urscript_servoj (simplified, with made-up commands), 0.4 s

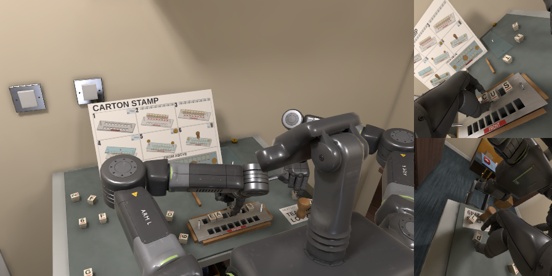R joints 110 49 -101 87 132 -107 -117, 426 -268 45, -4 2 -100, -93 38 5, 18, tips 15 23 124, 15 70 125, 6 43 74, -10 40 66, -21 39 59. L joints 109 13 -92 120 61 -98 106, 420 -30 48, 3 2 -100, -100 -1 -3, 9, tips 15 -29 124, 16 -62 126, 7 -45 63, -10 -42 56, -22 -41 51. Torso joints 188. Base. Camera -206 332 723, 78 -34 -52, -38 -92 4
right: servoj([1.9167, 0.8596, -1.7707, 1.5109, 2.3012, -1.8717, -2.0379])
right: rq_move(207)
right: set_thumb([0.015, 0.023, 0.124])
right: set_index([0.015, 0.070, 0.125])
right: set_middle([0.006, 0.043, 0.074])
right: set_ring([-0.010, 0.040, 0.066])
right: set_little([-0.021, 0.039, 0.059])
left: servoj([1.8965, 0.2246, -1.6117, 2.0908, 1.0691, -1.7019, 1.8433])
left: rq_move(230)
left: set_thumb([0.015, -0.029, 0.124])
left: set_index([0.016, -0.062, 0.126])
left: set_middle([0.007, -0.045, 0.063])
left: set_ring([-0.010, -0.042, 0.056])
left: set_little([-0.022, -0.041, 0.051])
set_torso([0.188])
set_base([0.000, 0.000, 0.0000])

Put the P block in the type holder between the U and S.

right: servoj([1.9142, 0.8595, -1.8041, 1.5161, 2.2969, -1.8424, -2.0578])
right: rq_move(206)
right: set_index([0.015, 0.071, 0.125])
left: servoj([1.8895, 0.2241, -1.6195, 2.0915, 1.0599, -1.6980, 1.8470])
left: rq_move(255)
left: set_thumb([0.016, -0.041, 0.121])
left: set_index([0.017, -0.051, 0.122])
left: set_little([-0.021, -0.041, 0.051])
